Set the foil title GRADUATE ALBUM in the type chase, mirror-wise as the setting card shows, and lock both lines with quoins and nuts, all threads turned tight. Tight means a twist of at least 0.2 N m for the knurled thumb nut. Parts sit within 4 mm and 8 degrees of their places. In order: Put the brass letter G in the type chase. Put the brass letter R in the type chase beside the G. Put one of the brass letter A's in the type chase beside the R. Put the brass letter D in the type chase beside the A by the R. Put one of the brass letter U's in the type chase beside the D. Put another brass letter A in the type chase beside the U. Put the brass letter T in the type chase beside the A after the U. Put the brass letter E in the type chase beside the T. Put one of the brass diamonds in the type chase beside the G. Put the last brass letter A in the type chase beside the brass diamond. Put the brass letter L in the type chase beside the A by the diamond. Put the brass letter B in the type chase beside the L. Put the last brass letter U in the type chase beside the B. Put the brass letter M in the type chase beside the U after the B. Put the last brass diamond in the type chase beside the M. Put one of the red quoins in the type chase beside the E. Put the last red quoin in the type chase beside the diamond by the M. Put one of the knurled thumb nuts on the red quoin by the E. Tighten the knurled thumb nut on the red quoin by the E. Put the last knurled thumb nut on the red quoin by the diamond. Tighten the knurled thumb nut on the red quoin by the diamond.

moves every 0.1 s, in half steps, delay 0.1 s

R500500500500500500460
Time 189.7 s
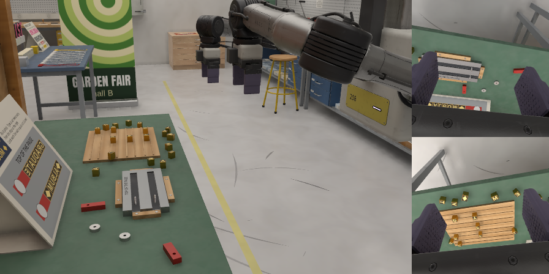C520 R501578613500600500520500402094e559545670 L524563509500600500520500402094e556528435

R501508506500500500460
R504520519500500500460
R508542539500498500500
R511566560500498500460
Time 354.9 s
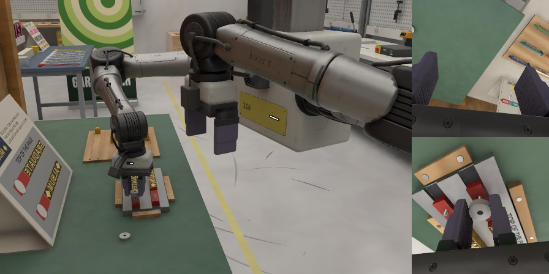C520 R452630493501600500400501505024e423559566 L501566420500600500548500412094e565539373

R501510497
R499508498
R498506501
R500506500
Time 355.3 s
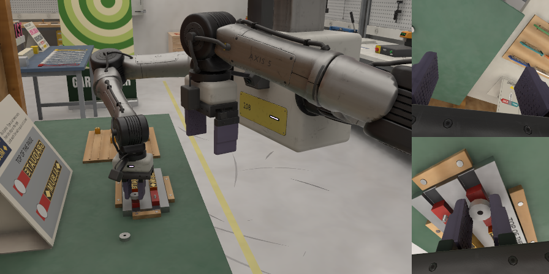C520 R452632493499600500400499505024e423560565 L501566420500600500548500412094e565539373

R500504500
R500504500
hold
hold
R500502500500548500500
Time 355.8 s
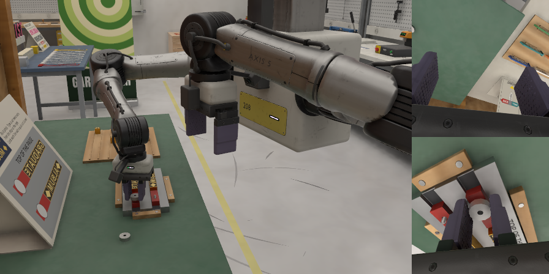C520 R452632493500600500400500505024e424560565 L501566420500600500548500412094e565539373

R500502500500598500500
R500502500500616500500
R500502500500618500500
R500502500500618500500
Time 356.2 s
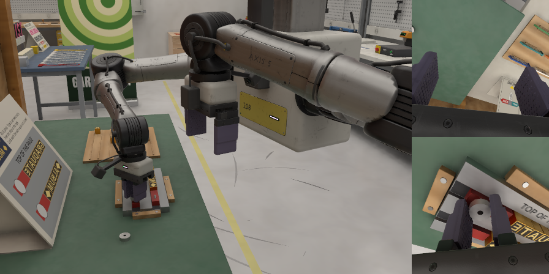C520 R452632493500600500425500567024e424563566 L501566420500600500548500412094e565539373

R498502501498618501500e502518508
R498502501498618501500
R498502501500616500500
R498502501500616500500e502516503
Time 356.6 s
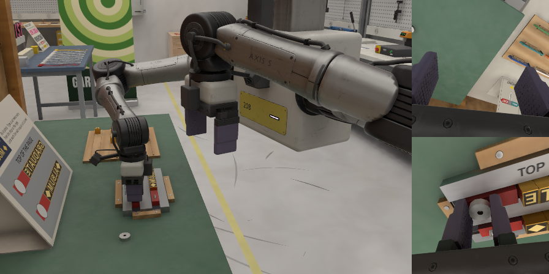C520 R452632493500600500503500600024e424568567 L501566420500600500548500412094e565539373

R498502501500618500500
R498502501500618500500
R498502501500616500500
R498502501500616500500
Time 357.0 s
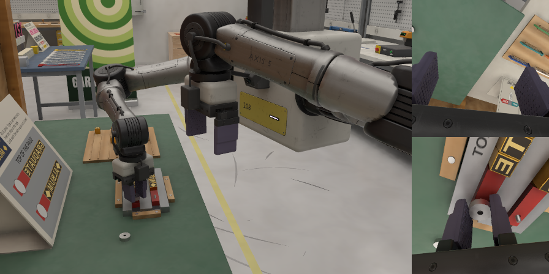C520 R452632493500600500579500561024e425572568 L501566420500600500548500412094e565539373

R499502503500616500500e504520507
R499502503500616500500
R499502503500616500500
R499502503500616500500e505520504
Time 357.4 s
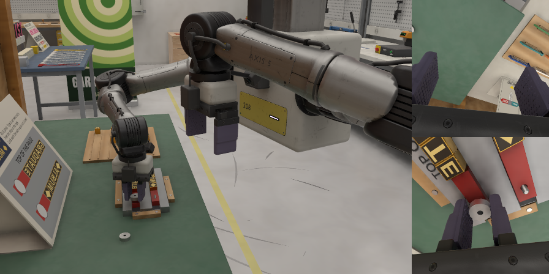C520 R452633493500600500595500469024e426578570 L501566420500600500548500412094e565539373

R499502503500616500500
R501502502500618500500
R501502502500618500500
R501502502500616500500e506520503
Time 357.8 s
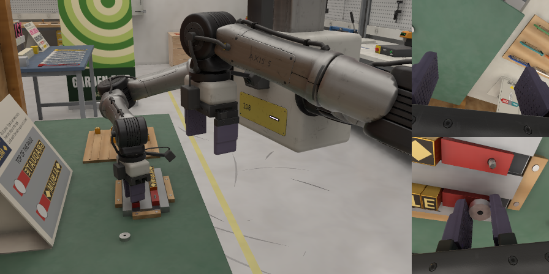C520 R452633493500600500547500412024e427581570 L501566420500600500548500412094e565539373

R501502502500616500500
R501502502500616500500
R501502502500610500500
R500502500500568500500
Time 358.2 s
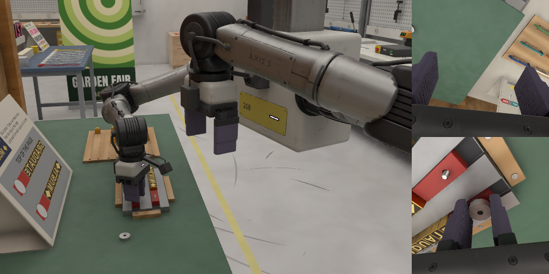C520 R452633493500600500463500407024e429586571 L501566420500600500548500412094e565539373

R500502500500524500500
hold
hold
R500502500500498500510
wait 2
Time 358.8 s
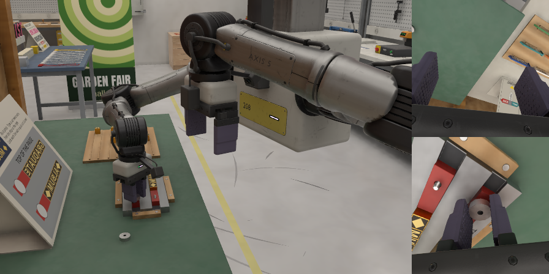C520 R452633493500600500445500417024e429589571 L501566420500600500548500412094e565539373

hold
hold
hold
R500500500500492500500
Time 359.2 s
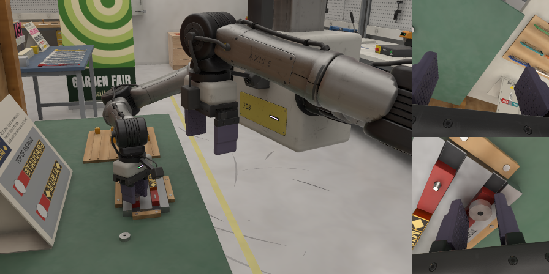C520 R452633493500600500445500416034e429589571 L501566420500600500548500412094e565539373

R500500500500452500500e495484498
R500500500500408500500
R500500500500386500500
R500500500500384500500e491472496
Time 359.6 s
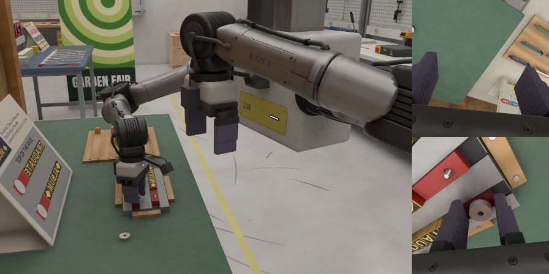C520 R452633493500600500488500401034e429586571 L501566420500600500548500412094e565539373

R500498500500384500500
R500498500500384500500
R500500500500382500500
R500500500500382500500e494474494
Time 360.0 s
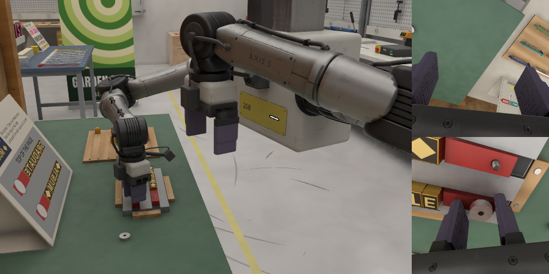C520 R452633493500600500576500435034e427580570 L501566420500600500548500412094e565539373

R500500500500384500500
R500500500500384500500
R500500500500384500500
R500498500501384502500e495476491
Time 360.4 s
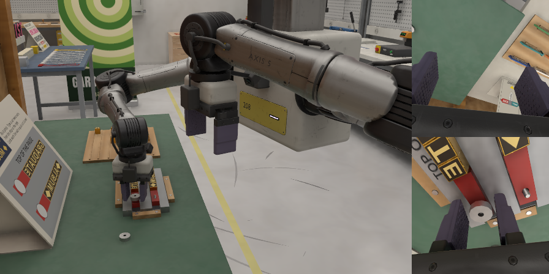C520 R452633493500600500600500506034e426576570 L501566420500600500548500412094e565539373

R500500500501384502500
R500500500502384499500
R500498500502384499500
R500500500500384500500e496474493
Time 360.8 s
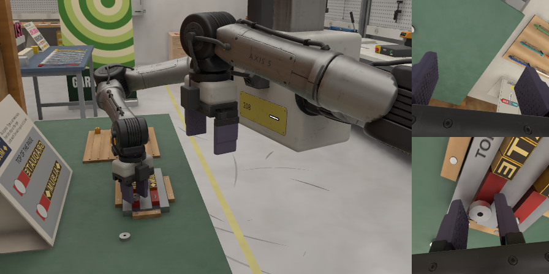C520 R452633493500600500551500586034e425571568 L501566420500600500548500412094e565539373

R500500500500384500500
R500500500500384500500
R500500500500382500500
R500498500500382500500
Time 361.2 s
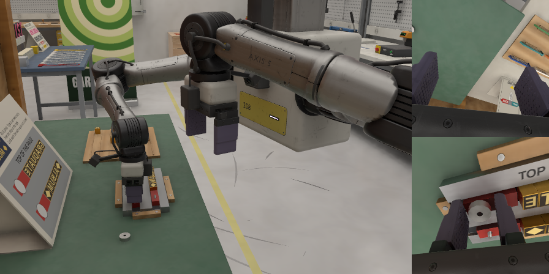C520 R452633493500600500467500594034e424566567 L501566420500600500548500412094e565539373

R500498500500384500500
R500500500500384500500e498476492
R500500500500384500500
R500498500500392500500
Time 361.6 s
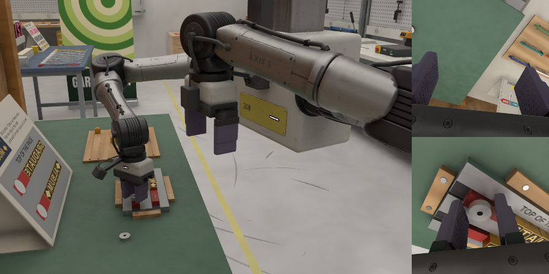C520 R452633493500600500411500545034e424563566 L501566420500600500548500412094e565539373

R500500500500432500500
R500500500502474499500
R500500500
hold
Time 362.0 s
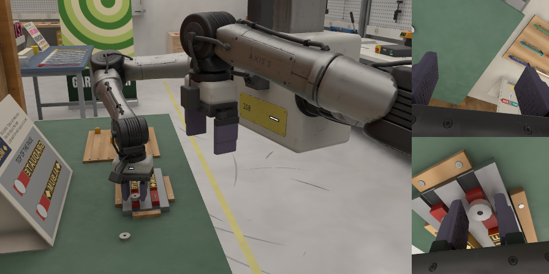C520 R452633493500600500400500505034e424561565 L501566420500600500548500412094e565539373

R500500500500502500481
hold
hold
hold
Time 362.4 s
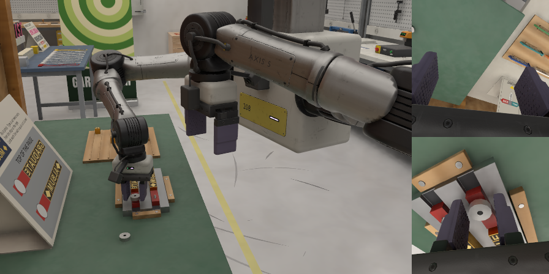C520 R452633493500600500400500506028e424561565 L501566420500600500548500412094e565539373

hold
hold
R500500500500508500500
R500500500500548500500
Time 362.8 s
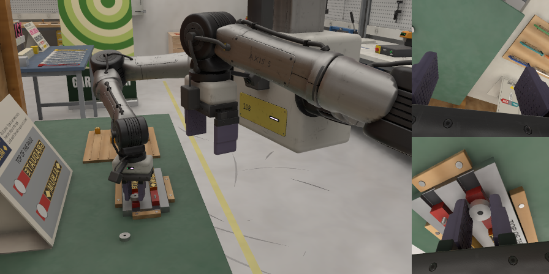C520 R452633493500600500400500506024e424561565 L501566420500600500548500412094e565539373

R500500500498592501500
R500500500498612501500
R500500500500616500500e502514503
R500500500500616500500
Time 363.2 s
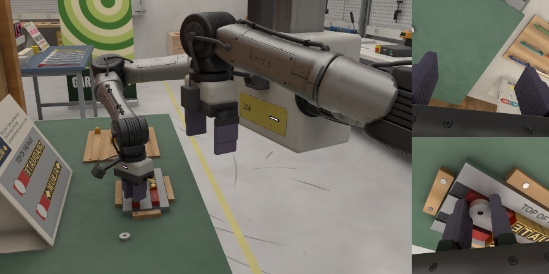C520 R452633493500600500426500567024e424564566 L501566420500600500548500412094e565539373

R500500500500616500500
R498500501500618500500
R498500501500618500500e502514503
R498500501500616500500
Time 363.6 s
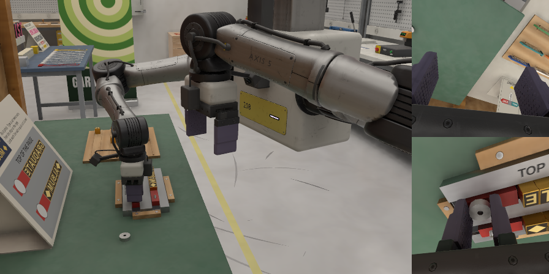C520 R452633493500600500503500600024e424568567 L501566420500600500548500412094e565539373

R498500501500616500500
R498500501500618500500
R498502501500618500500
R498502501500616500500e504518503
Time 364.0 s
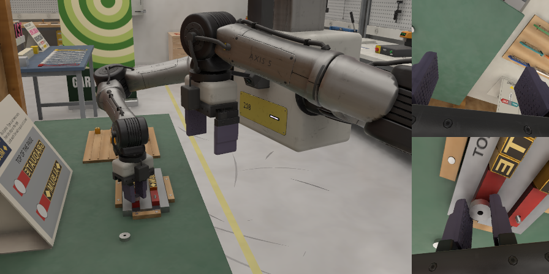C520 R452633493500600500579500561024e425572568 L501566420500600500548500412094e565539373

R498502501500616500500
R499502503500618500500
R499502503500616500500e505520504
R499502503500616500500
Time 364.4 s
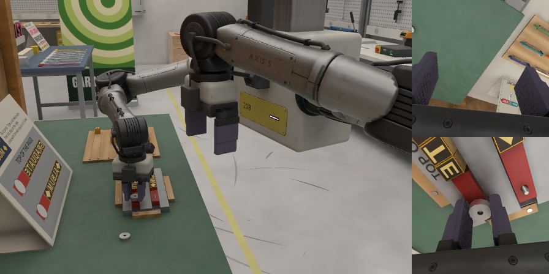C520 R452633493500600500598500479024e426576569 L501566420500600500548500412094e565539373

R501502502500616500500
R501502502500616500500
R501502502500618500500e506520503
R501502502500616500500
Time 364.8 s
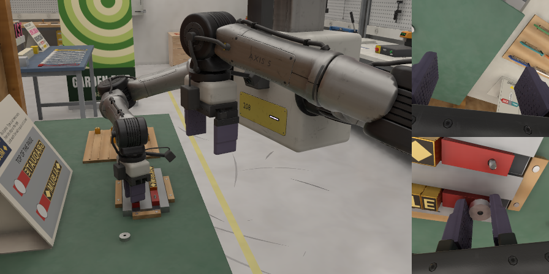C520 R452633493500600500547500412024e427581570 L501566420500600500548500412094e565539373

R501502502500616500500
R501502502500616500500
R500502500500610500500e507522501
R500502500500570500500
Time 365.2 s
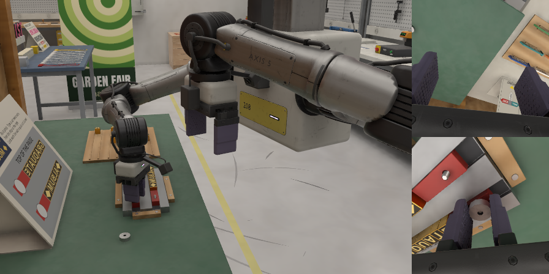C520 R452633493500600500454500411024e429587571 L501566420500600500548500412094e565539373

hold
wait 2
R500502500500500500510
hold
hold
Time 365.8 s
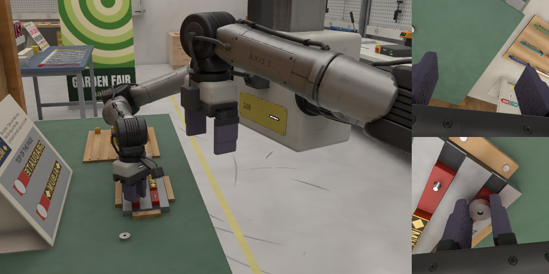C520 R452633493500600500445500417024e429588571 L501566420500600500548500412094e565539373

hold
hold
hold
R500498500500472500500
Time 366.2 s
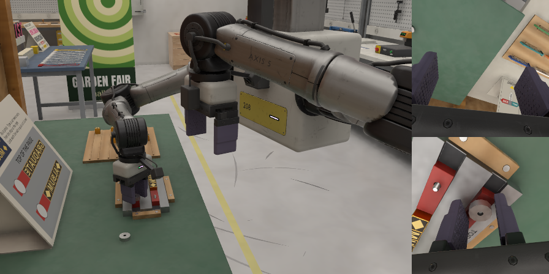C520 R452633493500600500445500417034e429588571 L501566420500600500548500412094e565539373

R500498500500426500500
R500500500500394500500
R500500500500384500500e491472496
R500500500500384500500
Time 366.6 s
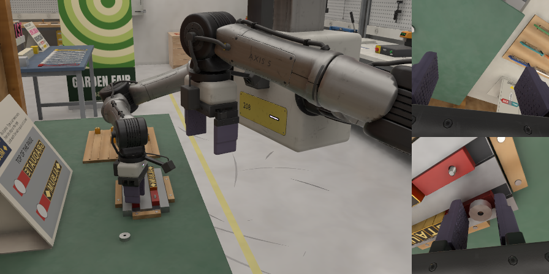C520 R452633493500600500499500400034e428586571 L501566420500600500548500412094e565539373

R500498500500384500500
R500500500500384500500
R500500500500384500500e493472495
R500500500502384499500
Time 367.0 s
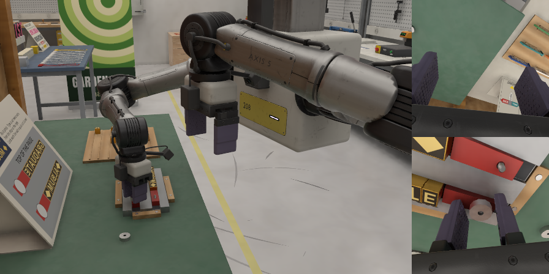C520 R452633493500600500576500435034e427581570 L501566420500600500548500412094e565539373

R499498498500384500500
R501500497500384500500
R502500499500382500500e496478493
R500500500500384500500
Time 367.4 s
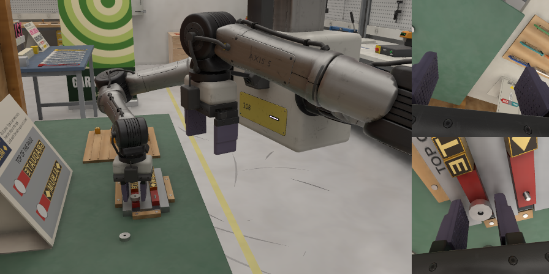C520 R452633493500600500599500516034e425576569 L501566420500600500548500412094e565539373

R498498501500384500500
R500500500500384500500
R502500499500384500500e497478490
R500500500500382500500
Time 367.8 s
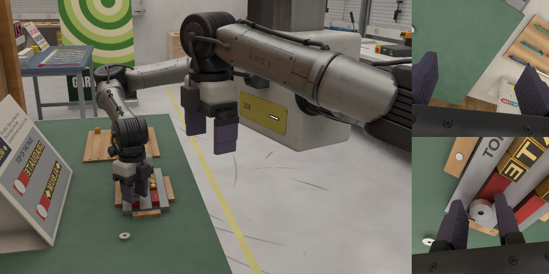C520 R452633493500600500551500586034e425571568 L501566420500600500548500412094e565539373

R498498501500382500500
R498498501500384500500
R500500500500384500500e498478492
R502500499500384500500
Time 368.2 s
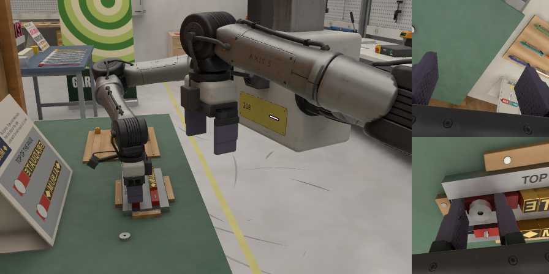C520 R452633493500600500467500594034e424567567 L501566420500600500548500412094e565539373

R500500500500384500500
R500500500500384500500
R500500500500384500500e500480491
R502498499500408500500
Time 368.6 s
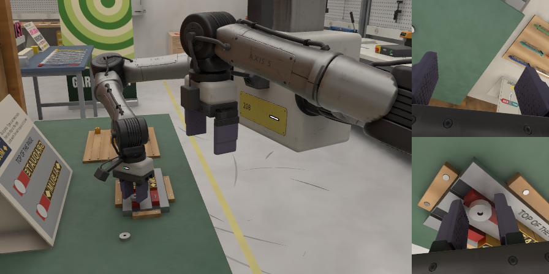C520 R452633493500600500407500536034e424563566 L501566420500600500548500412094e565539373

R499498498500456500500
R500500500500490500500
hold
R500500500500500500500
hold
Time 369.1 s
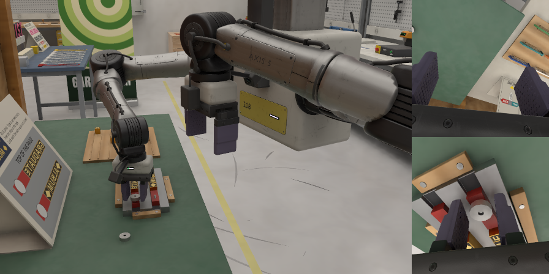C520 R452633492500600500400500505034e424561565 L501566420500600500548500412094e565539373

hold
R500500500500500500481
hold
hold
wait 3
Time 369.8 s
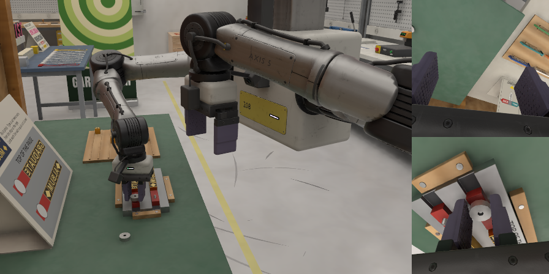C520 R452633492500600500400500505025e424561565 L501566420500600500548500412094e565539373

hold
hold
R500500500500526500500
R500500500500572500500
R500500500500606500500
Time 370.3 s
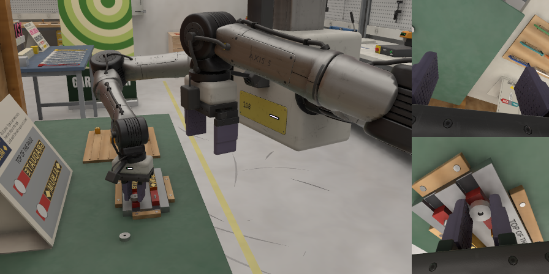C520 R452633492500600500402500520024e424561565 L501566420500600500548500412094e565539373

R500500500500616500500e500512504
R501500502500616500500
R503500501500616500500
R502500499500616500500
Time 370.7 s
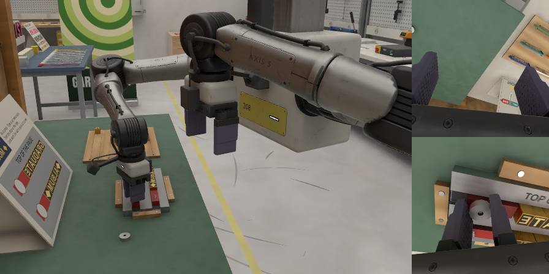C520 R452633493500600500451500587024e424565566 L501566420500600500548500412094e565539373

R502500499500616500500
R502500499500616500500e502514503
R503500498500618500500
R503500498500618500500
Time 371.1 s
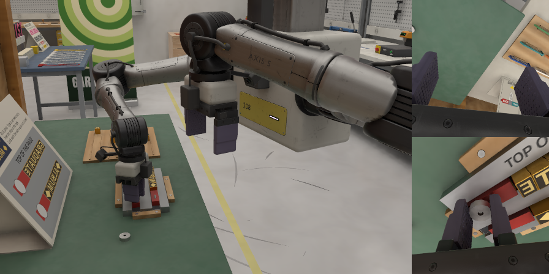C520 R452633493500600500535500594024e424569567 L501566420500600500548500412094e565539373

R503500496498616501500
R503500496498616501500
R503500496498616501500e504518503
R501500497497616499500
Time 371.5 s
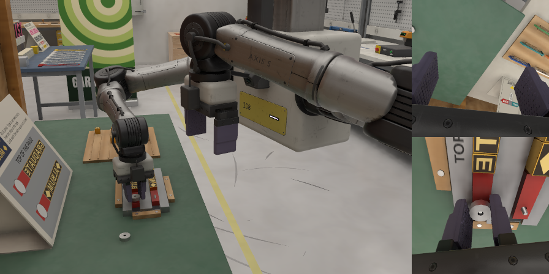C520 R452633493499600501597500522024e425574569 L501566420500600500548500412094e565539373

R500500496497616499500
R500500496500618500500e504520503
R500502496500616500500
R500502496498616501500
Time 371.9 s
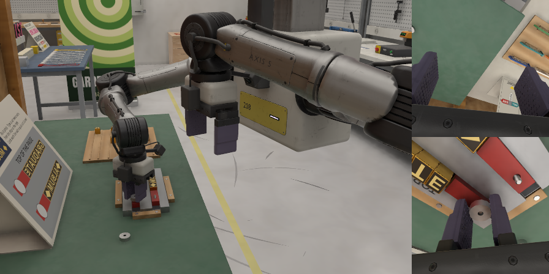C520 R452633493500600501586500449024e426578569 L501566420500600500548500412094e565539373

R498502497498618501500
R498502497498618501500e506522503
R498502497498616501500
R498502497498616501500
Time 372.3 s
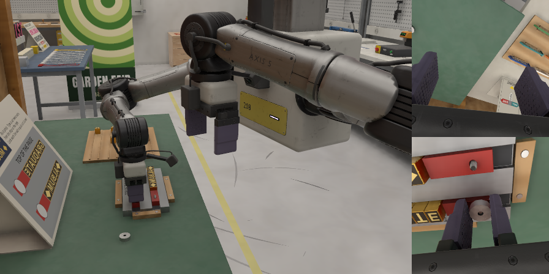C520 R452633493500600500505500400024e428584570 L501566420500600500548500412094e565539373

R497502499498616501500
R497502499498590501500e506516503
R497502499500546500500
hold
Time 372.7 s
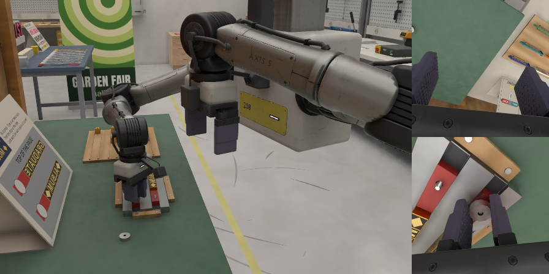C520 R452633493500600500447500415024e429588571 L501566420500600500548500412094e565539373

hold
hold
R497502499500498500510
hold
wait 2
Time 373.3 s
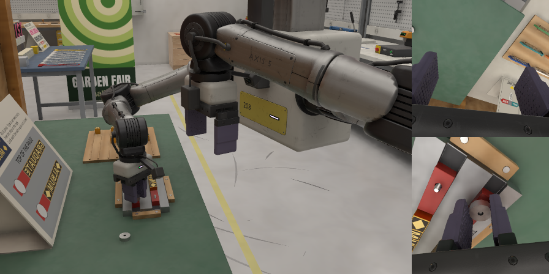C520 R452633492500600500445500416028e429588571 L501566420500600500548500412094e565539373

hold
hold
R500498500500474500500
R500498500500428500500
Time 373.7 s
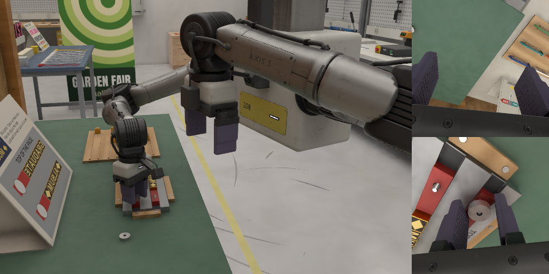C520 R452633492500600500447500415034e429588571 L501566420500600500548500412094e565539373

R500500500500396500500
R500500500500386500500
R500500500500382500500e491472496
R500500500500382500500
